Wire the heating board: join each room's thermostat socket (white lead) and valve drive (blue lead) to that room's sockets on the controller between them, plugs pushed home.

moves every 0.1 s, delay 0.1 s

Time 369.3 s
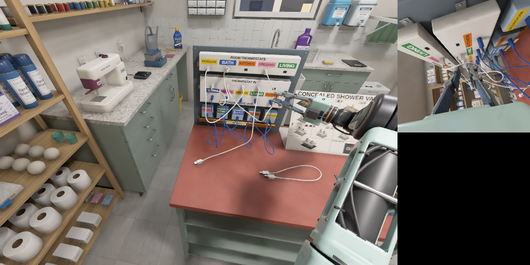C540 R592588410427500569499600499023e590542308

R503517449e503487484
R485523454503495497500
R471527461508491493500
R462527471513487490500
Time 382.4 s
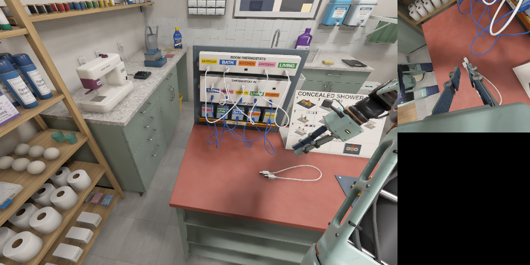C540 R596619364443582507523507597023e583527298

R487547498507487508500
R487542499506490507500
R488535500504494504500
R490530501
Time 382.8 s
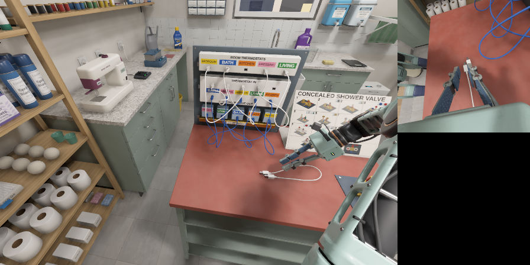C540 R590638363433574504507501600023e591538303

R493520500
R497509499500500500500
R500501500
hold
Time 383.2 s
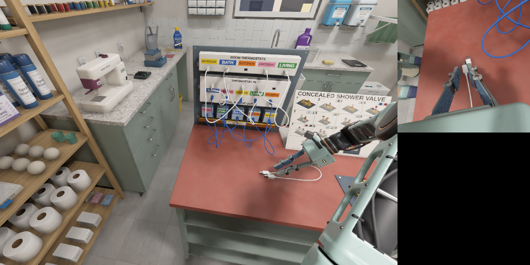C540 R588643363433574504506500600023e592539304

hold
R497512500500502497500
R493523500500503495500
R492524500
R494518501
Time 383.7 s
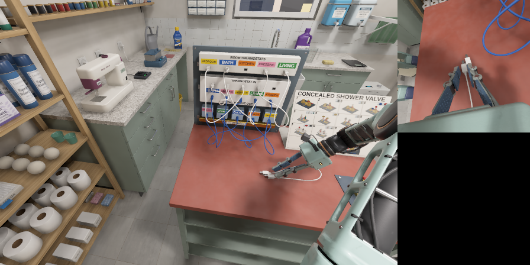C540 R586649363436577506509500600023e591540305

R497511500
hold
hold
hold
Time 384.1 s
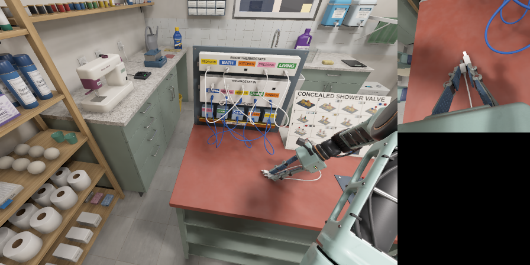C540 R585652364436577507509499600023e591540305

R499504500499500500477
hold
hold
hold
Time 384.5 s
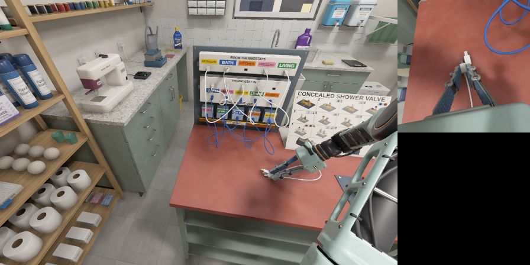C540 R585652364436577507509499600017e591540305

hold
hold
hold
hold
R499486499499500500500
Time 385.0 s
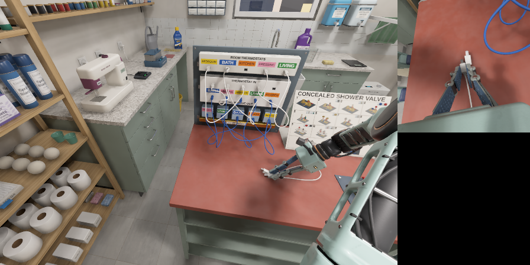C540 R585652364436577507509498600016e591540305

R500467501499501501500e489483494
R502453505495507507500
R504450509490513514500
R508454515486517519500
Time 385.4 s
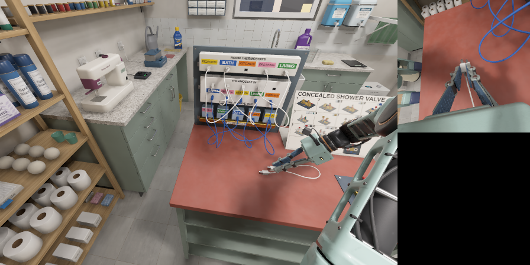C540 R587632367428569509522511597016e589536303

R509459521484519522500
R510465524483520524500
R510468524483521524500
R509470524483522524500
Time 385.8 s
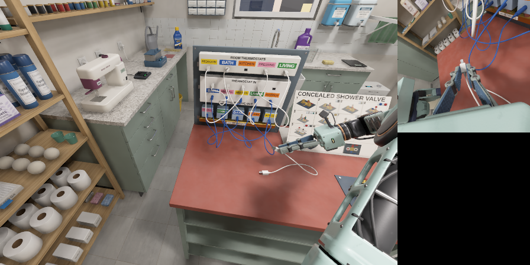C540 R591617377413545518540545580016e597547305

R509471525483522524500
R509472526483522524500
R509473526483522523500
R508474527483522523500
